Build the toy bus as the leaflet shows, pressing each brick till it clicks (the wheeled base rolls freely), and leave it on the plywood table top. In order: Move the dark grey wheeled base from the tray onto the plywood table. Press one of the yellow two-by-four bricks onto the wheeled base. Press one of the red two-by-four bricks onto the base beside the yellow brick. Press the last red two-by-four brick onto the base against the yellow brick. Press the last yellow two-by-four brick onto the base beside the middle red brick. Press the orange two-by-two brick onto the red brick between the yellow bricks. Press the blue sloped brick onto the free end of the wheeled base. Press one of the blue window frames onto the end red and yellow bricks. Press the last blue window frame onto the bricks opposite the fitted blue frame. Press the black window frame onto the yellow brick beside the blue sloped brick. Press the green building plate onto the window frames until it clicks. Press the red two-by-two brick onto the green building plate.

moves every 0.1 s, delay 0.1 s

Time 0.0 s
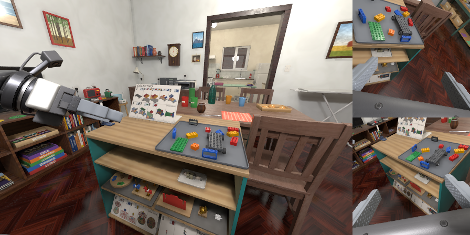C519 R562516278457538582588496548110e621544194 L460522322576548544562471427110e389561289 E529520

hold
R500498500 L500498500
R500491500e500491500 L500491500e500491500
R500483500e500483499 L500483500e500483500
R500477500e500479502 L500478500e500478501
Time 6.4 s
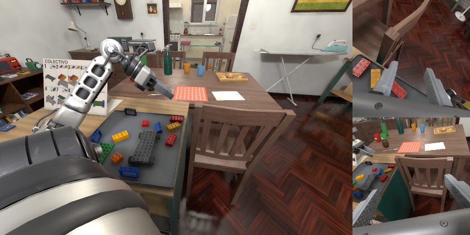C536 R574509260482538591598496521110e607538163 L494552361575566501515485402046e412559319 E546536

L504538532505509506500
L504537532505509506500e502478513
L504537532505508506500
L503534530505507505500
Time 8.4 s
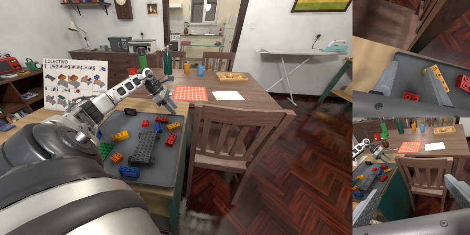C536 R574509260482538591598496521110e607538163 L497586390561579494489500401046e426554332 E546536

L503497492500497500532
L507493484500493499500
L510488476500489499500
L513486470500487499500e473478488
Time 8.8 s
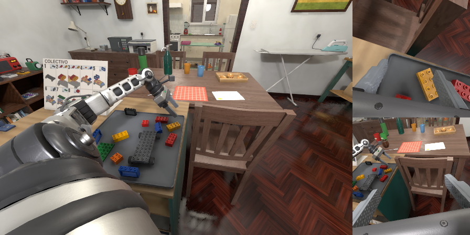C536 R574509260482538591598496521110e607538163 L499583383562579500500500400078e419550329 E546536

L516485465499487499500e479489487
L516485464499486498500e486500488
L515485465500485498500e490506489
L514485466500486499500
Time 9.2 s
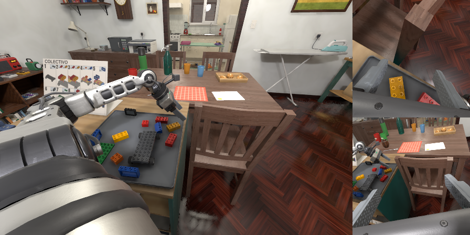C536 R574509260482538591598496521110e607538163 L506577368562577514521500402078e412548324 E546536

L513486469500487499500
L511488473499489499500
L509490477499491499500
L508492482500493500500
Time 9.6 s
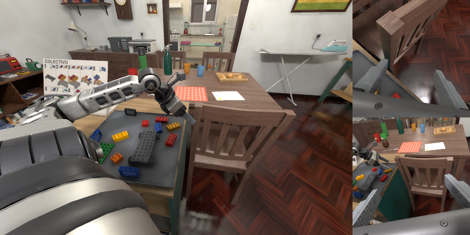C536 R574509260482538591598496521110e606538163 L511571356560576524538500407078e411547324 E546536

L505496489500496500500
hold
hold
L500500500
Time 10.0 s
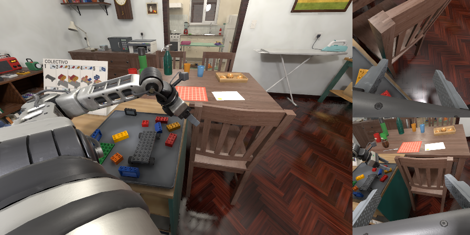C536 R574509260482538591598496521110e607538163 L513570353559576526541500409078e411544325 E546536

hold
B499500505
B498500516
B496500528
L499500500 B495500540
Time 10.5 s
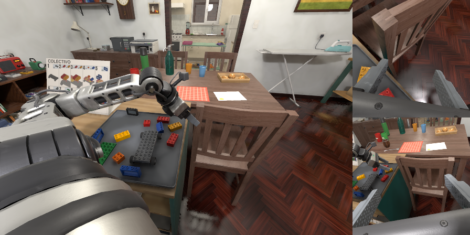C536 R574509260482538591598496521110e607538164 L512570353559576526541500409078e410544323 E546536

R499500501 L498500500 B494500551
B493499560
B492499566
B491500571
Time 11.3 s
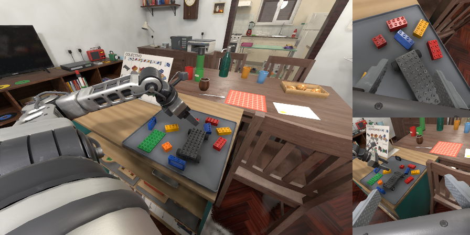C536 R574509260482538591598496521110e608538166 L512570353559576526541500409078e408546321 E546536

B493500562
B494500554
L501500500 B495500544
B496500532
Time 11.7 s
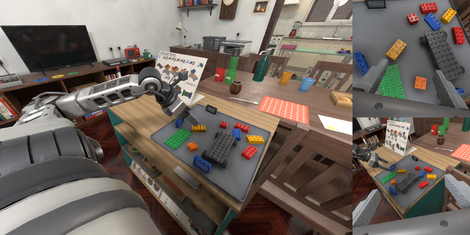C536 R574509260482538591598496521110e607538164 L512570353559576526541500409078e410546323 E546536

R501500499 B497500520
L501500500 B499500508
hold
L501500500
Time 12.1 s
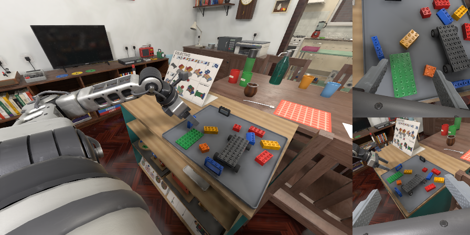C536 R574509260482538591598496521110e607538163 L512570353559576526541500409078e411545325 E546536

hold
hold
L507501498500498500500
L513503495500497500500
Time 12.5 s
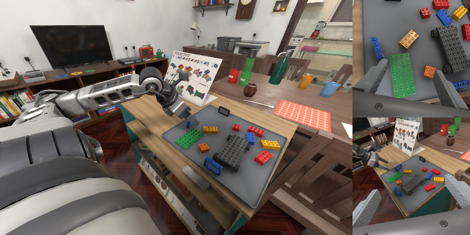C536 R574509260482538591598496521110e607538163 L513570353559576526541500409078e412541326 E546536

L513503495500496501500e510422511
L515503495500494501500e524412510
L524506489499493501500e544426513
L531507486499492501500e554450515
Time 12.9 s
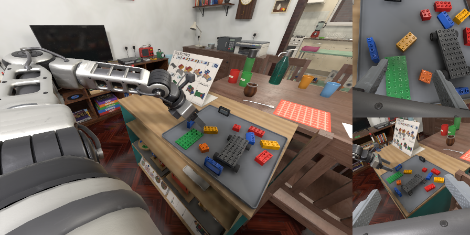C536 R574509260483538591598496521110e607538163 L520572351555577531549501413078e423507331 E546536

L537509484499491501500e562468516
L541510483499489500500e569478514
L541509483499488500500
L538508484499489500500
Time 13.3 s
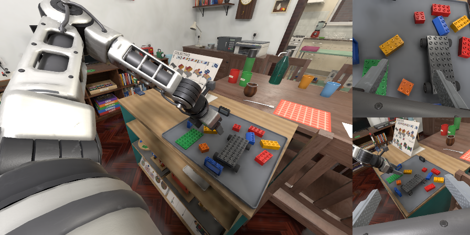C536 R574509260483538591598496521110e607538163 L536576343549579538561500421078e452496337 E546536

L533507485499490500500
L529506487499492500500e542508502
L524505490500494500500e531512502
L518505493500495500500e523512502
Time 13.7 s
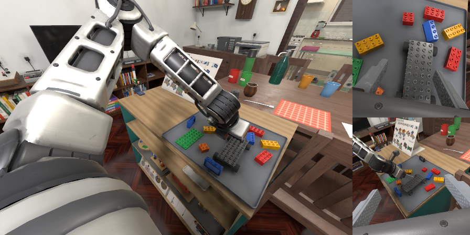C536 R574509260483538591598496521110e606538163 L551579337542580544572500431078e472498337 E546536

L511502496e512509502
Le503504501
L500500500500500500500
hold
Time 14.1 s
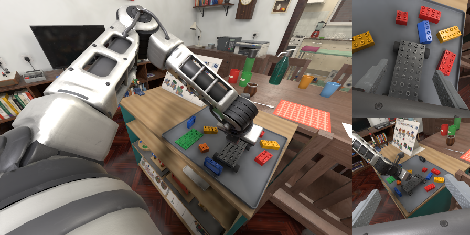C536 R574509260482538591598496521110e607538163 L554580336540580545574500433078e476500338 E546536

hold
L500493500
L500485500
L500479500
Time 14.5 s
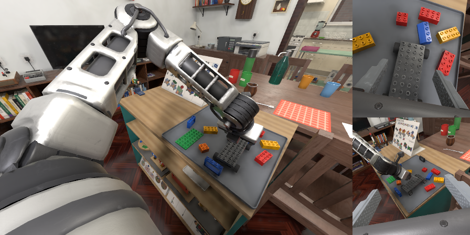C536 R574509260482538591598496521110e607538163 L554577336541580545574500433078e475498337 E546536

L500477500
L500479500
L500482500
L500489500
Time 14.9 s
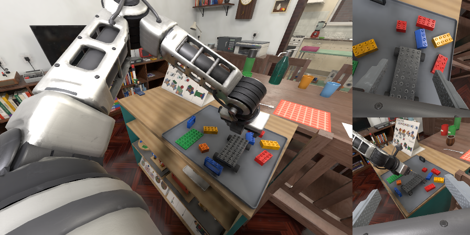C536 R574509260482538591598496521110e607538163 L554568336540580545574500433078e471494335 E546536

hold
hold
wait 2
L501500500
L502500500
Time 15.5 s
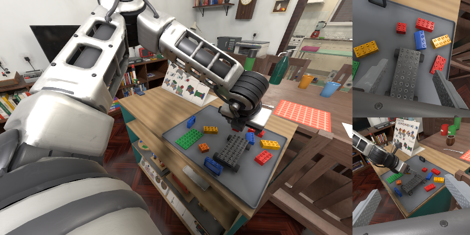C536 R574509260482538591598496521110e607538163 L555567336540580545574500433078e471493335 E546536

hold
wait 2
L500500501
L499499502
L497498504500499499500
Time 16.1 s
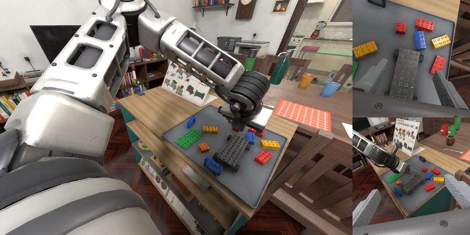C536 R574509260482538591598496521110e607538163 L555567336540580545574500433078e471493335 E546536

L494495507500498499500
L492492511501496499500
L490490514501495498500
L487488517501495497500e483495498
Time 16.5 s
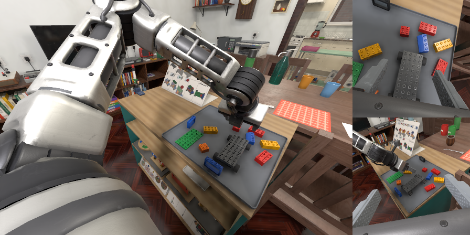C536 R574509260482538591598496521110e607538163 L552564340540579547577499436078e466493335 E546536

L484486519502494497500e480493497
L482485520502492496500e478494497
L480484521501491495500e475496496
L477482521500491495500e471497495
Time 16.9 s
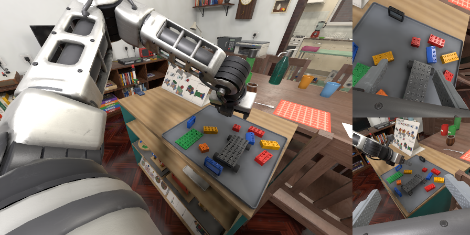C536 R574509260482538591598496521110e606538163 L545558348539575553583496445078e456490334 E546536

L475482521500491494500e469499495
L473482520500490493500e466501495
L472483518499489492500e466503494
L471485516498490491500e465506492
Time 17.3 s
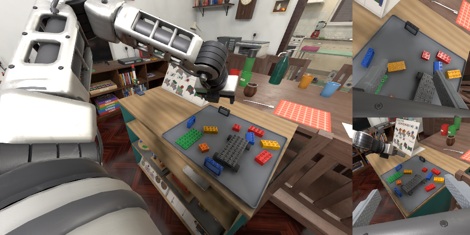C536 R574509260482538591598496521110e606538163 L533550357539571559590486458078e441491331 E546536

L472487514497490490500e464511492
L473488511496490489500e465516493
L475491506495491489500e466519493
L479493503494493488500e469523493
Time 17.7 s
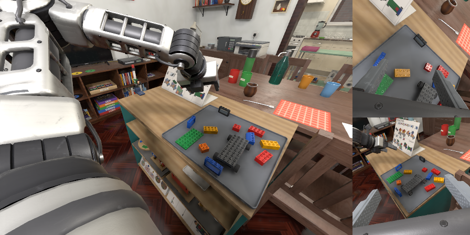C536 R574509260482538591598496521110e606538163 L521544362541568561591469472078e425498328 E546536

L483496499493494487500e472528494
L487498496492495486500e477531495
L491501495491495487500e481534498
L493505497491496489500e487534499
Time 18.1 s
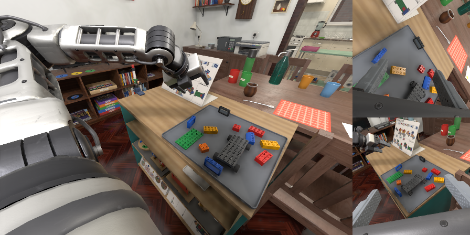C536 R574509260482538591598496521110e607538163 L514542362550565557584449485078e414512326 E546536

L494509499491497493500e490532500
L496511500492498496500e496528502
L499512500493499497500e501526505
L504513497494501498500e505527506
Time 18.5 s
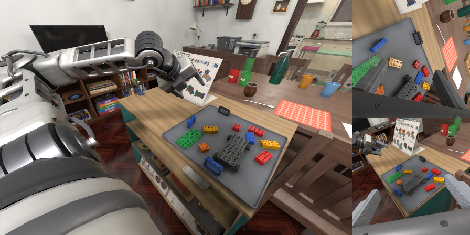C536 R574509260482538591598496521110e607538163 L512546361555567550579439496078e412525327 E546536

Re500499498 L509512493494503499500e509526508
L513512490494504500500e512523510
L517509487496506500500e518520511
L520508484496508501500e520518512
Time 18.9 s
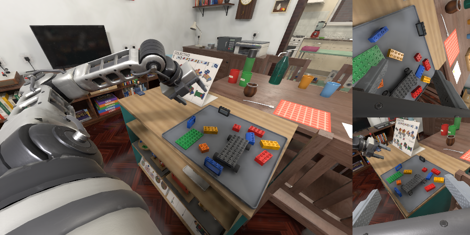C536 R574509260482538591598496521110e606538162 L517552357558570541578437497078e417536331 E546536

L523506482497509502500e522514513
Re501501502 L525504481499510503500e525509514
L525502479500511503500e525505513
L524500478501511504500e527502513
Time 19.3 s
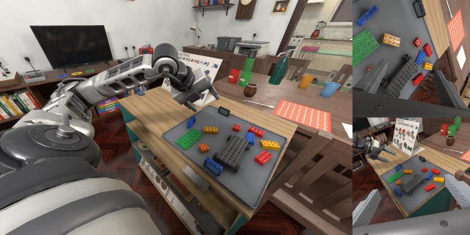C536 R574509260482538591598496521110e606537162 L527554349561574530579440487078e428541337 E546536

L523499478503511505500e528497513
L522498478504511505500e529494511
Re500500500 L520497479505511506500e527490510
L517497480506511506500e527486508
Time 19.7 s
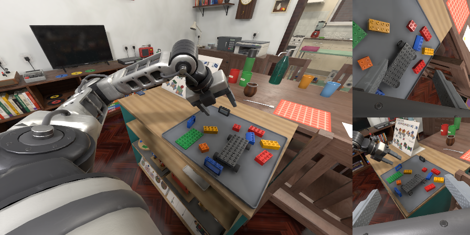C536 R574510260482538591598496521110e606538162 L537554339559577523580447471078e441538342 E546536

L515496482507510507500e524485508
L513495484508509507500e524482506
L511496486509508507500e523481505
L509496487509508507500e521480502
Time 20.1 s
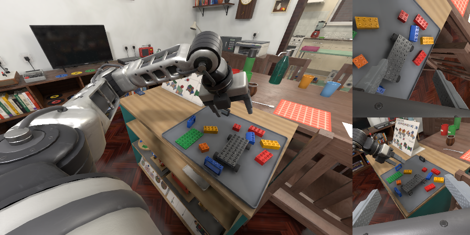C536 R574509260482538591598496521110e607538163 L544551332554580524579460454078e452530345 E546536

L506496490510507507500e517479501
L505496493510506506500e514480500
L504496494509504506500e514480499
L503496496508504506500e515481497
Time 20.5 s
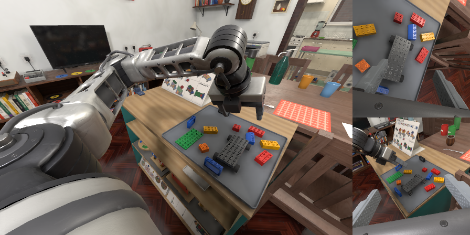C536 R574509260482538591598496521110e607538163 L546550328549582531577477441078e459521345 E546536

L502496497508503506500e511483498
L501496499508502505500e509482497
L501496499507502504500e507485497
L500496500506502504500e506488497
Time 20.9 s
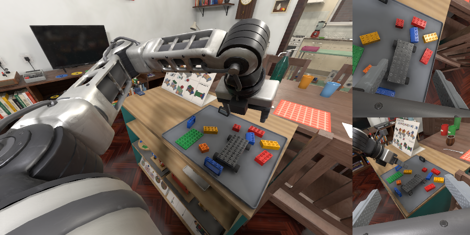C536 R574509260482538591598496521110e607538163 L547548327543581540576491436078e464514343 E546536

L499497501505501503500e505490497
L500497500504501502500
L500499500503501502500
L500499501
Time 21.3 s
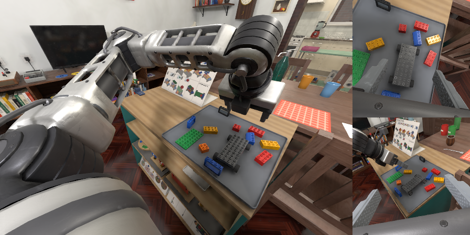C536 R574509260482538591598496521110e607538163 L547547327540580545575499434078e466511343 E546536

hold
hold
L502511502e501502500
L505524506e501509502
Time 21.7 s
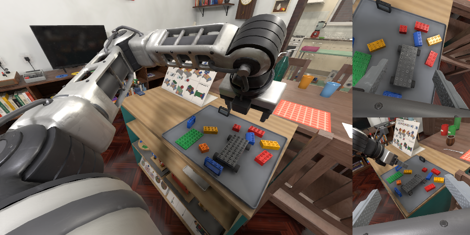C536 R574509260482538591598496521110e607538163 L547547327540580545575500434078e466511343 E546536

L508533509e503515503
L509538510e505518503
L508539510e504519503
L508538510e505519502
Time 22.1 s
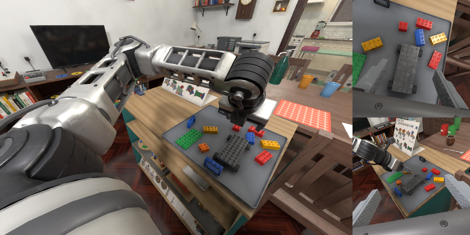C536 R574509260482538591598496521110e607538163 L551562331540580545575500434078e467518344 E546536

L507533509e505516501
L506528507500500500500e504514501
L505523506e504509500
L504518504e503507500
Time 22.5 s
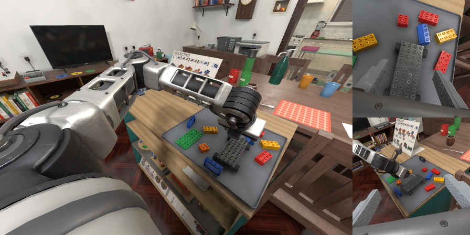C536 R574509260482538591598496521110e607538163 L554577335540580545575500434078e469524345 E546536

L503509502
hold
L499500500
hold
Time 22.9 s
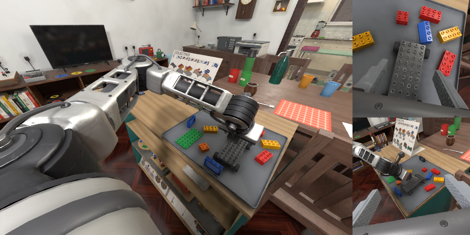C536 R574509260482538591598496521110e607538163 L555579336540580545575500434078e470525345 E546536

L500502500
L500512500
L500524500
L500528500
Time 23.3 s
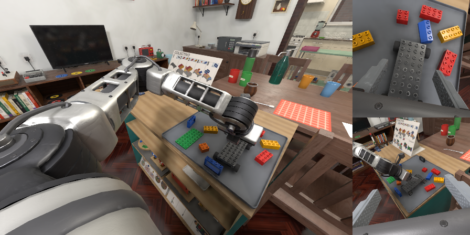C536 R574509260482538591598496521110e607538163 L554583336540580545575500434078e470528345 E546536

L500528500
L501524501
L502518502
L501509501
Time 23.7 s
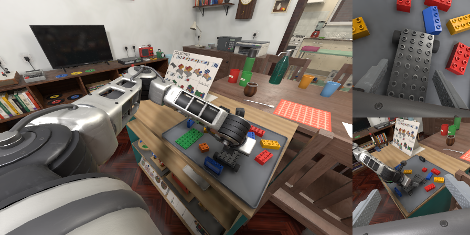C536 R574509260482538591598496521110e607538163 L555595336540580545575500434078e471534344 E546536

hold
hold
hold
L500500500500500500474
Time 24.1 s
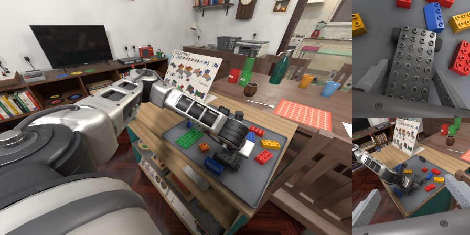C536 R574509260482538591598496521110e607538163 L555596336540580545575500434078e471534344 E546536

hold
hold
hold
hold
hold
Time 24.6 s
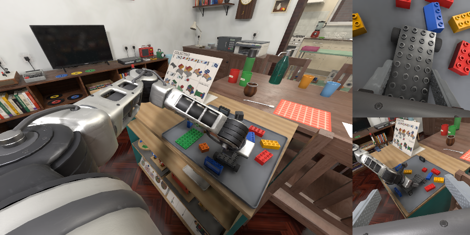C536 R574509260482538591598496521110e607538163 L555596336540580545575500434063e472534344 E546536

L499489501
L496478504e494485501
L487475515500502500500
L476480527500504500500
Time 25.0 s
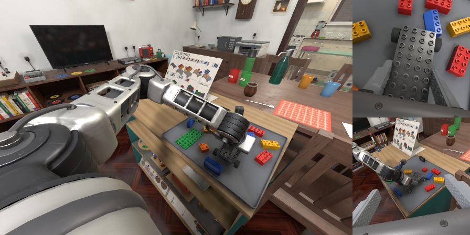C536 R574509260482538591598496521110e606538163 L552589339540580545574500433063e466530345 E546536

L468486535500505500500
L466489537500506500500
L465491538500506500500
L465492540500505500500
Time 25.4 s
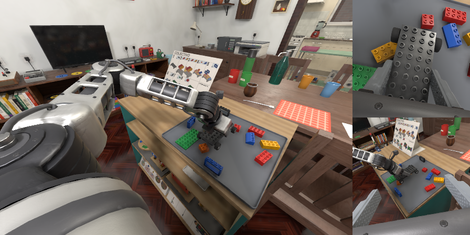C536 R574509260482538591598496521110e607538163 L537584355544580541568500427063e443528343 E546536

L464493540500505500500
L464493539501505500500
L464493539501506500500
L465493539500506500500
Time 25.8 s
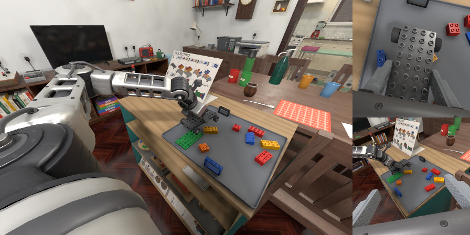C536 R574509260482538591598496521110e607538163 L521581373547580537562500421063e425529336 E546536

L465493539500505500500
L464493539501505501500
L464493539501506501500
L465494538500506500500
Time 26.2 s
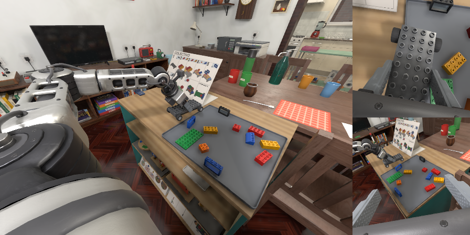C536 R574509260482538591598496521110e607538163 L505578390550580533555500417063e418529332 E546536

L465498538500506500500
L467504535501505500500
L476515526501504500500
L485526517500503501500
